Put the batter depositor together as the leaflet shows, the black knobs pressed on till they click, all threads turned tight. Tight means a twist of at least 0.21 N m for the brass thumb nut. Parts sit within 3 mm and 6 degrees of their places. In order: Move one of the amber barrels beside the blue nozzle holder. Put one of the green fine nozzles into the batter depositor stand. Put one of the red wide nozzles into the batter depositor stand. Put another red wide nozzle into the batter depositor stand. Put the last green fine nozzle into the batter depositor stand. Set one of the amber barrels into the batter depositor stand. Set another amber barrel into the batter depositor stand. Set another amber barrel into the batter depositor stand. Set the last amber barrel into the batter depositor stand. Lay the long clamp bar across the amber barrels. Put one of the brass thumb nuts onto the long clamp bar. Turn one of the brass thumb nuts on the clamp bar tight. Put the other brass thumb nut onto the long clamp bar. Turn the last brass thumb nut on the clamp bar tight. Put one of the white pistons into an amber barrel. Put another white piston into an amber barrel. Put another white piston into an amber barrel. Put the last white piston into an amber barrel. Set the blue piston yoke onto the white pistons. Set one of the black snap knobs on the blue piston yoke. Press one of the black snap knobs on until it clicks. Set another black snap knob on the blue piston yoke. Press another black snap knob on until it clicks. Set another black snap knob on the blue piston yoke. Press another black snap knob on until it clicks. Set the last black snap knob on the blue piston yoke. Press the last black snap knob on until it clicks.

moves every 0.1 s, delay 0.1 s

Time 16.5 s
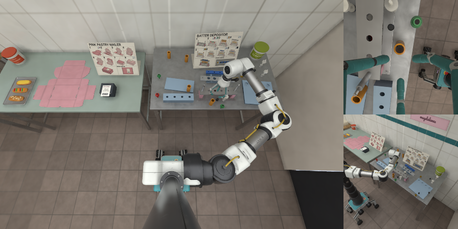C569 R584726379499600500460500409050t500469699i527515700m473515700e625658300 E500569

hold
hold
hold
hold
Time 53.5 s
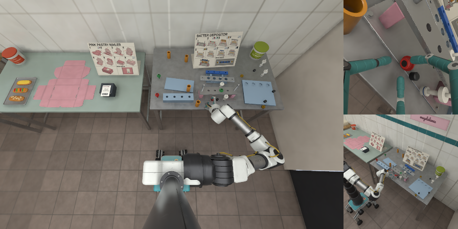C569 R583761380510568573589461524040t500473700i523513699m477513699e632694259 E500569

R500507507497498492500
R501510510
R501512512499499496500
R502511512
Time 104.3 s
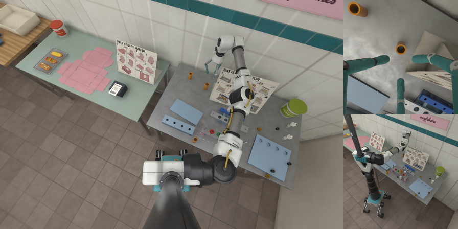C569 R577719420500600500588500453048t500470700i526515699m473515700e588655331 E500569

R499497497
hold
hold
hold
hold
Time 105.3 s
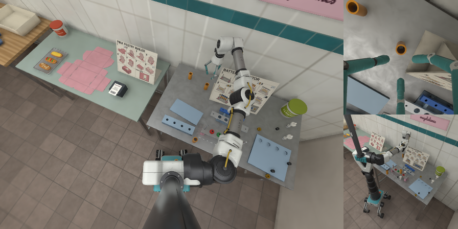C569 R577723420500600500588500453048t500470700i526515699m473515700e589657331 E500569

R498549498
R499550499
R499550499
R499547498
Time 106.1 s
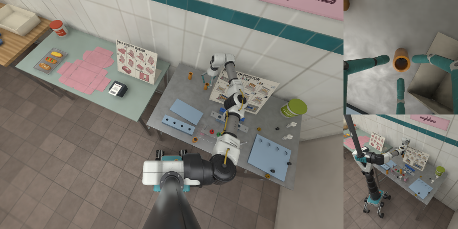C569 R577753419500600500588500453048t500470700i526515699m473515700e586671330 E500569

hold
hold
Rt500503500i498499501m503498500
Rt500505500i496498501m505497500
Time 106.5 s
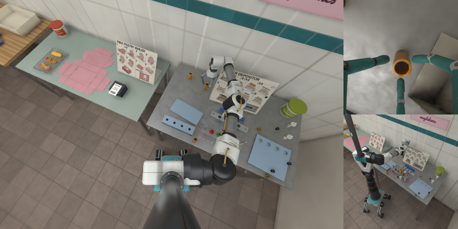C569 R577756420500600500588500453048t500470700i526515699m473515700e585672330 E500569

Rt500505500i496498500m505497500
Rt500505500i495497500m505497500
Rt500503499i496497499m504498499
Rt500509498i488493497m511494497
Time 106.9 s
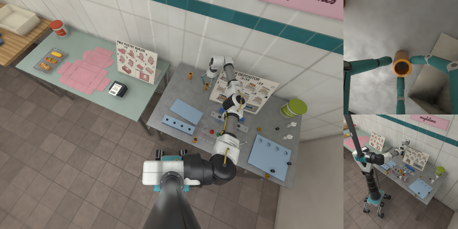C569 R577756420500600500588500453037t500476700i522513700m479512700e585672330 E500569

Rt500515495i481489493m518490493
R499498498t500518494i477487491m522487491
Rt500516495i479488492m521488492
Ri479487492
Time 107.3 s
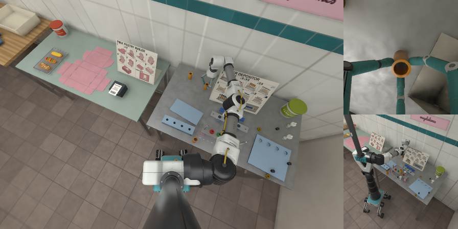C569 R577757419500600500588500453030t500480698i519511699m482510699e585672330 E500569

Ri478486492m522487492
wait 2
R499492498
R499484498t500515496i479488492m521488492
R499469498
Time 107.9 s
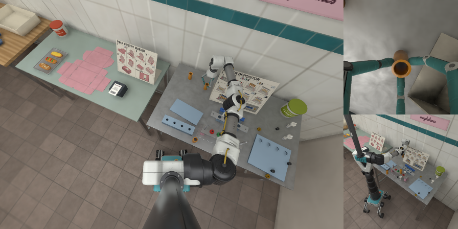C569 R577756419500600500588500453029t500480698i519511699m482510699e586672330 E500569

R499455498
R499442498t500514496m520489493
R499433499
R498429498499500500500i480488493m519489493
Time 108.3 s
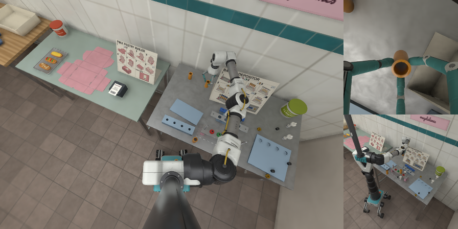C569 R577744419500600501588500453030t500480698i519511699m482510699e589667329 E500569

R498427498
R497429494t500513496
R496435488
R494456471
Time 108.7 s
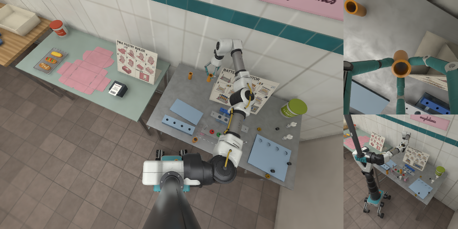C569 R577722419500600500588500453030t500479698i519511699m482510699e590656330 E500569

R491478453
R490497438t500514496i479488492m520489492e551520466
R490505431
R491509428
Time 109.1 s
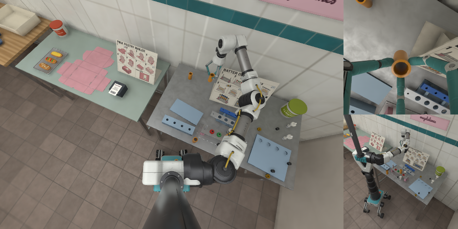C569 R575711408500600501588500453030t500479698i519511699m482510699e602655323 E500569

R492510428
R494511427
R496511427
R498512427
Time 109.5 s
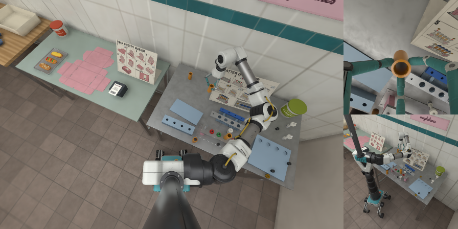C569 R572715385501600501588500453029t500479698i519511699m482510699e616661310 E500569

R501512428
R503512428
R505511429
R508511429
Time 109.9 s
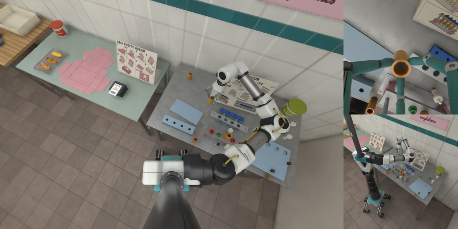C569 R572719362500600501588500453029t500479698i519511699m482510699e628663295 E500569

R510511429
R513511429
R515511430
R517510431
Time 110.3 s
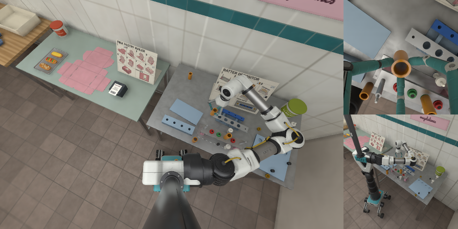C569 R576723340500600501588500453029t500479698i519511699m482510699e637661276 E500569

R518510433
R519510437499500500500
R518510442499500499500
R515509454e500474444
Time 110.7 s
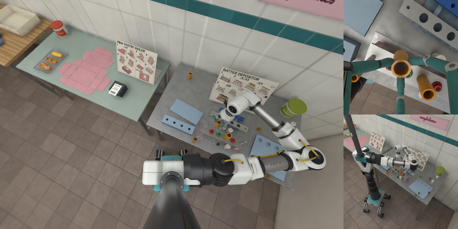C569 R582727319500600501588500453029t500479698i519511699m482510699e642652254 E500569

R510506468
R505503482500500499500
hold
hold
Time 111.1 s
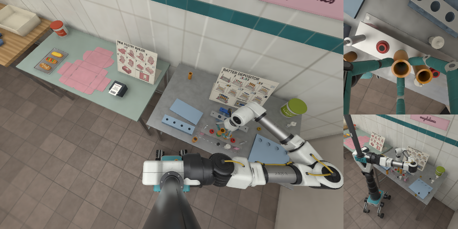C569 R586729307501600500588499453029t500479698i519511699m482510699e642645240 E500569

R499499499499500500500
hold
hold
hold
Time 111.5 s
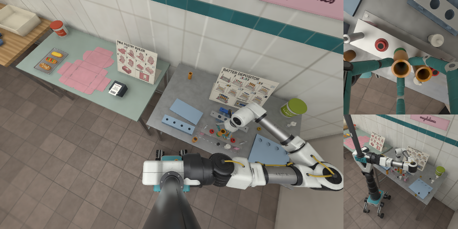C569 R586729306502600500588498453029t500479698i519511699m482510699e642645239 E500569

hold
hold
R498500500
hold
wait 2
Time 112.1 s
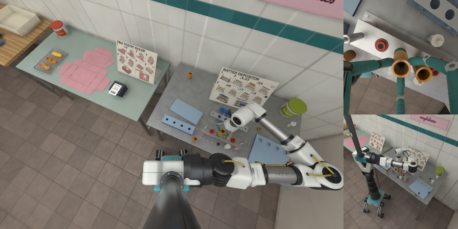C569 R586730306502600499588498453029t500479698i519511699m482510699e642645240 E500569

R498502499501500500500
R498505499502500500500
R498509499
R498510499
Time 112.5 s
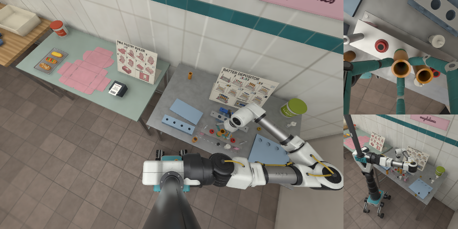C569 R586731306501600500588499453029t500479698i519511699m482510699e642645240 E500569

R499510499
R499509499
hold
Ri479487492m521490493
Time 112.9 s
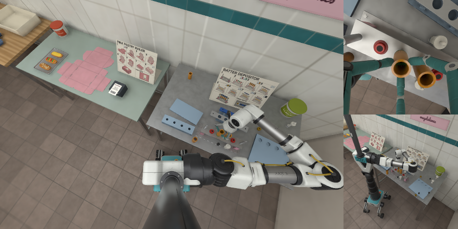C569 R586734306501600501588499453029t500479698i519511699m482510699e642645240 E500569

hold
hold
Rt500511497i484491494m516492495
Rt500504499i494497498m505497498
Rt500499500i501500500m499500500
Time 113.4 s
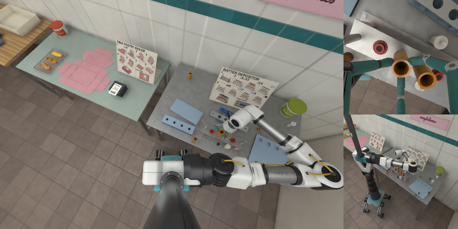C569 R586735306501600501588499453030t500479698i519511699m482511699e642645240 E500569

Rt500499500i501500500m499500500
Rt500498500i501501500m499501500
Rt500498500i502501500m498501500
Rt500494500i505503500m494503500
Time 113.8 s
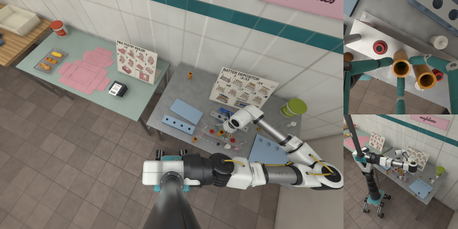C569 R586735306501600501588499453035t500477699i521512699m480512699e642645240 E500569

Rt500494500i505503500m494503500
Rt500495501
R498499499
hold
hold
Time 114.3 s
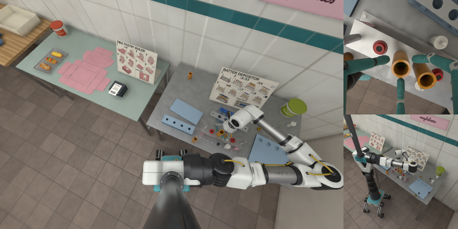C569 R586735306501600501588499453048t500470700i527515699m474515699e642645240 E500569

R498498499
R499492500
R499485502500500501500
R503477512499500501500
R506474525
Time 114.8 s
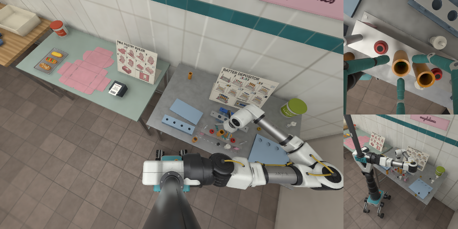C569 R586732307501600501588500453048t500470700i527515699m474515699e642645239 E500569

R511482543
R514496556
R516511563
R517520565500500500500
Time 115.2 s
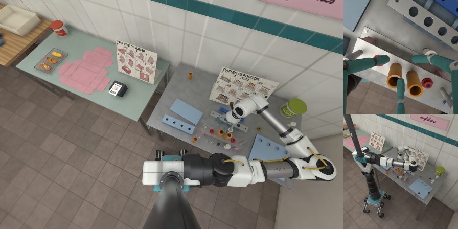C569 R590728320500600500588500453048t500470700i527515699m474515699e642649247 E500569

R517525564
R517526563
R516525560e490521541
R514523554e490516536
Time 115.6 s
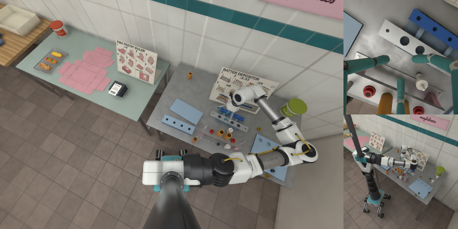C569 R596736341499600499588500453048t500470700i527515699m474515699e640658263 E500569

R511518542
R507512529
R504506515
hold
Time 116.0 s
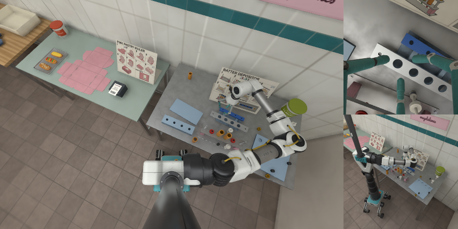C569 R600742355500600499588500453048t500470700i527515699m474515699e637663274 E500569

hold
hold
hold
B500499504
B502498515
